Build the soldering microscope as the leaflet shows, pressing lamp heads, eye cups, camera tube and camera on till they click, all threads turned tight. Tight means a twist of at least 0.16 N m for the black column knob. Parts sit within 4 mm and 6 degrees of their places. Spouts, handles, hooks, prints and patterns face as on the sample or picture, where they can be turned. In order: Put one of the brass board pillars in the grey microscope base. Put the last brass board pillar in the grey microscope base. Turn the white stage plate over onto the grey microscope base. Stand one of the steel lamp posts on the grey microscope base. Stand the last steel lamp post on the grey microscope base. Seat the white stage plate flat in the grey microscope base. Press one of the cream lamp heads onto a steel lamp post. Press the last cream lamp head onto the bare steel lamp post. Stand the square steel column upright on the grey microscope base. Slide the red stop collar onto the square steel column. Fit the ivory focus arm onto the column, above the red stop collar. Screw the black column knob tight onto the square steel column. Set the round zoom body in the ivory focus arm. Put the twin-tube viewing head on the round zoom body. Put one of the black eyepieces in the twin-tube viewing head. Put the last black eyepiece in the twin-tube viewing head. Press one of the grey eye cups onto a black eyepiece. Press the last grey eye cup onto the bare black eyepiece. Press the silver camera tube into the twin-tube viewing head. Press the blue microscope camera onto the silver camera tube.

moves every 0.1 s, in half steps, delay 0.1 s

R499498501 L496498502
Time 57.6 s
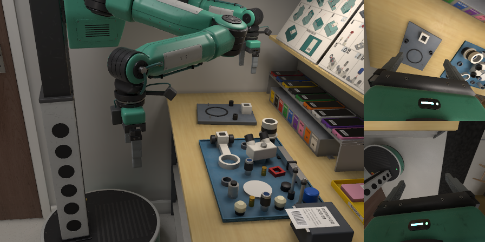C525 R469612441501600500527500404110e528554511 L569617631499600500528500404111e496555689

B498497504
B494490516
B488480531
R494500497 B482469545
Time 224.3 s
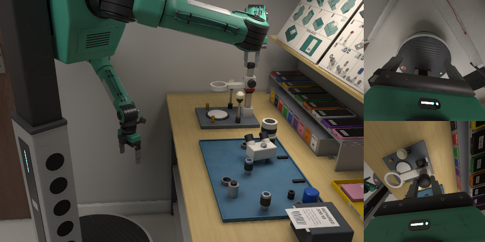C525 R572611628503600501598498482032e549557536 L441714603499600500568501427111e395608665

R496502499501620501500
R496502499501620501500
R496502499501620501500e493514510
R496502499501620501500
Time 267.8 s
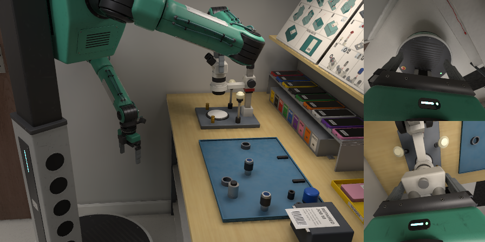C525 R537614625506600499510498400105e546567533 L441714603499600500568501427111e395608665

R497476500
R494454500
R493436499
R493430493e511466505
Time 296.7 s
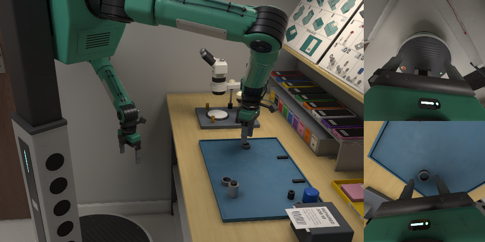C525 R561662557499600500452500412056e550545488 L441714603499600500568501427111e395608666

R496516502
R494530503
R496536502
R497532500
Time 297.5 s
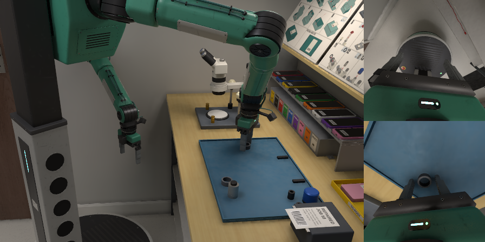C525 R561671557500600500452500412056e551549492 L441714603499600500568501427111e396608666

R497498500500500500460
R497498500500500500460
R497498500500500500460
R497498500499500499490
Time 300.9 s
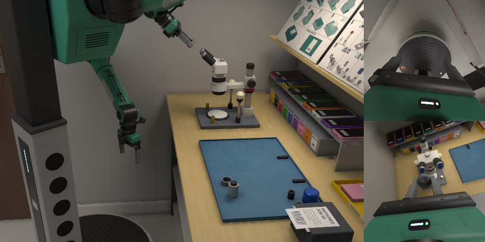C525 R510590630574568504501505400034e533510574 L440714603500600500568500427111e396608666

R523518497
hold
hold
hold
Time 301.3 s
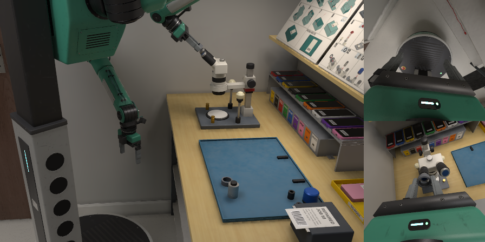C525 R516594630574568504501505400034e535512572 L441714603499600500568501427111e396608666

R499500499499500499500
hold
R501500499
R504502498
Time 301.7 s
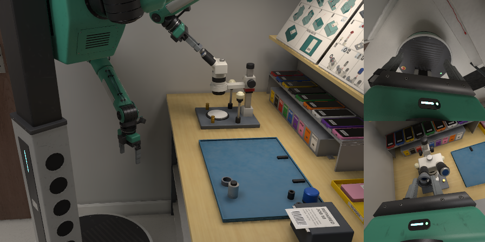C525 R516594630574567504501504400034e535512573 L441714603499600500568501427111e395608666

R504506498
R507506498
R507506498
R507506498
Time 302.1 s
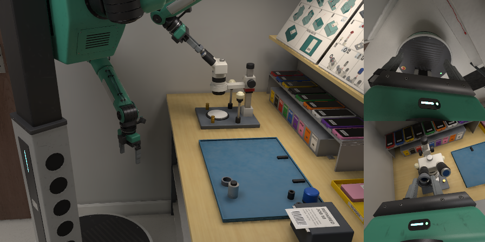C525 R517595631574567504501504400034e535513572 L441714603499600500568501427111e396608666

R506504497
R506504497500500500500
hold
hold
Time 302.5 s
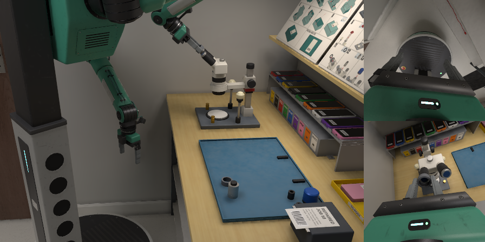C525 R518595631575567504501504400034e535513572 L440714603500600500568501427111e395608666

R500500497
hold
hold
hold
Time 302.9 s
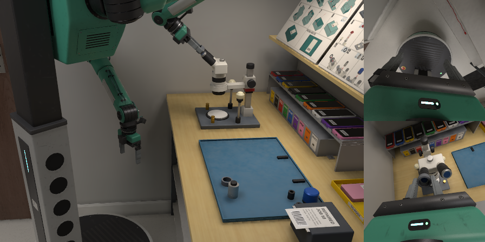C525 R518596631574567504501504400034e535513572 L441714603499600500568501427111e396608666

hold
hold
hold
R504502498
R507506498
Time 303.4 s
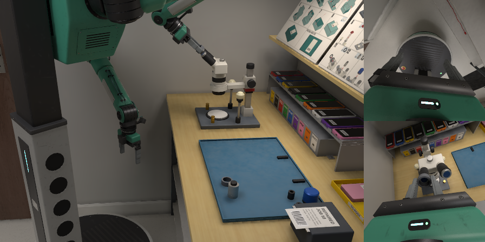C525 R518596631574567504501504400034e535513572 L441714603499600500568501427111e396608666

R507508498
R507508498
R511510497
R514512497
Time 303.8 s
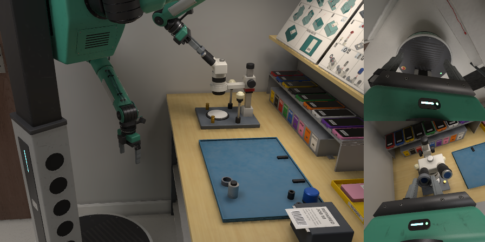C525 R519596631574567504501505400034e536514572 L440714603500600500568501427111e395608666

R518516498
R521520498
R523522497
R504500498500500500500
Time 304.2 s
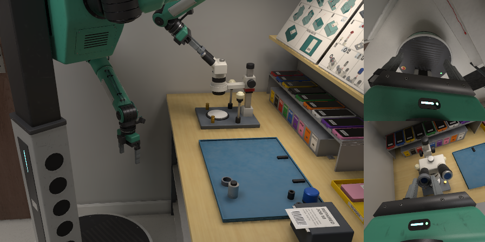C525 R519597631575566504501505400035e536514572 L440714603500600500568500427111e395608666

R503502494
hold
hold
hold
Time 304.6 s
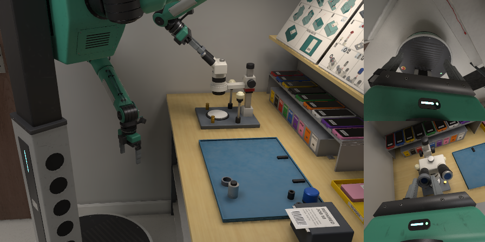C525 R520597631575567504501505400034e536514572 L441714603499600500568501427111e396608666

hold
R500498497
hold
hold
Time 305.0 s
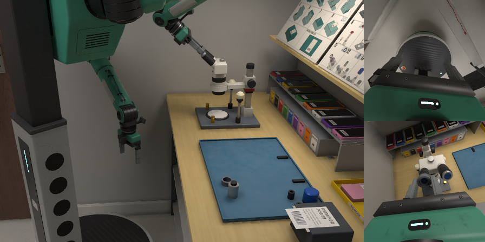C525 R520596631575567504501505400034e536514572 L441714603499600500568501427111e396608666

R500500497
R500500497500500500513
hold
hold
hold
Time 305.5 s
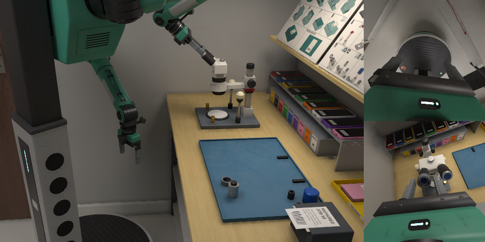C525 R520597631574567504501505400047e536514571 L441714603499600500568501427111e396608666

hold
R487490496
R474478495500500500509
R471458489501502501500
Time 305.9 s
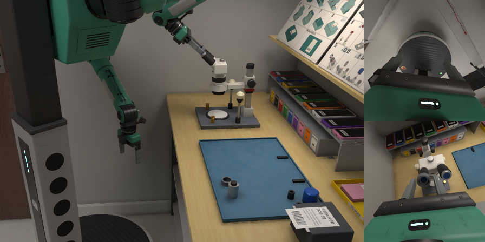C525 R518595631574567504501505400047e536514572 L441714603499600500568501427111e396608666

R477440481503504503500
R493444458507508507500e520468458
R511464433512512511500e538478431
R527490410515516517500e553496404
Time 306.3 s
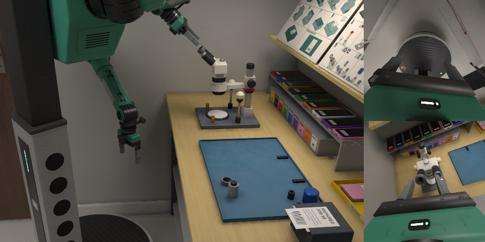C525 R515585624572569504497508400056e537509568 L441714603500600500568500427111e396608666

R535514393517520519500e558514384
R535534387517522519500e553526377
R531544386517524519500e546536370
R528548389516524521500e535542365
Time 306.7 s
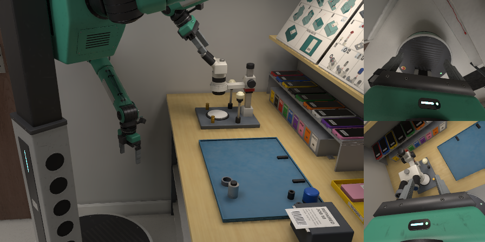C525 R522589602562579503480520404056e549510544 L441714603499600500568501427111e396608666

R527554390515524519500e527546355
R524556393515526519500e516562347
R524558393513526521500e499572339
R523560395512526519500e483562341
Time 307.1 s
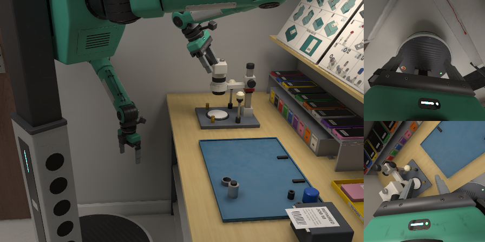C525 R528601578549587503459526413056e555521512 L441714603499600500568501427111e395608666

R520562395512526519500e465558340 Le501500501
R517562395509528520500
R516562393509528520500
R514562398509528520500
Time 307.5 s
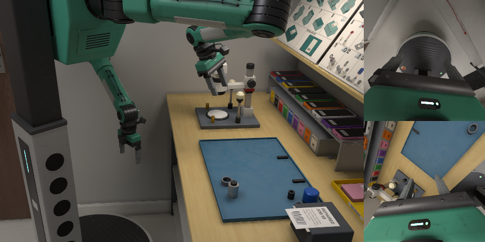C525 R533615555536593501438525425056e547533476 L441714603499600500568501427111e396608666

R513564396508528518500
R510564396506528520500
R507564397506528520500
R507566397505530518500
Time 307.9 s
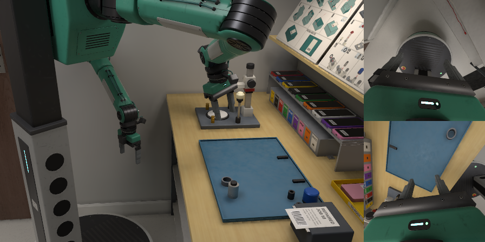C525 R536630533521598501421518441056e532535451 L441714603499600500568501427111e396608666

R504566397503530520500
R500566398502530518500
R494568398501528520500
R491568411500524517500
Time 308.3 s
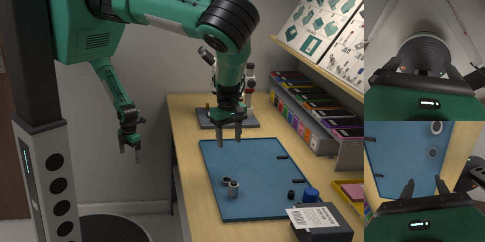C525 R537645510507600500408507461056e520533439 L441714603499600500568501427111e396608666

R487568427500518511500
R489560454499510504500
R492550479499504501500
R496530496
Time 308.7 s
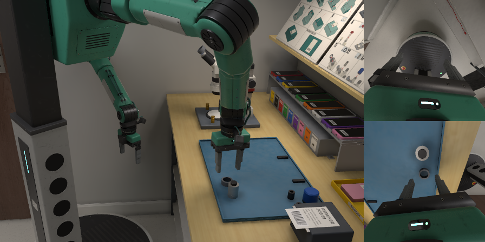C525 R536660496500600500404500472056e519533438 L441714603499600500568501427111e396608666

hold
hold
hold
hold
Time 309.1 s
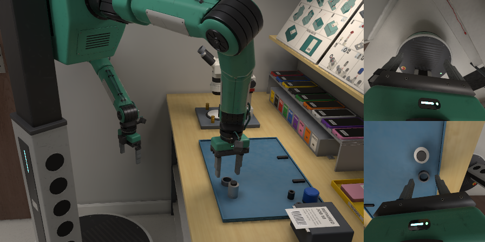C525 R535662496499600500404499472056e522534440 L441714603499600500568501427111e396608666

R499516504
R500534506
R500540506
R497532503
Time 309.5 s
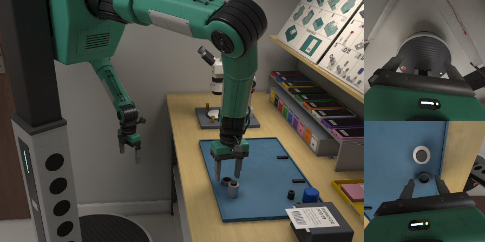C525 R536667497499600500404499472056e525536443 L441714603499600500568501427111e396608666

R497518500
hold
hold
R497498500500500500460
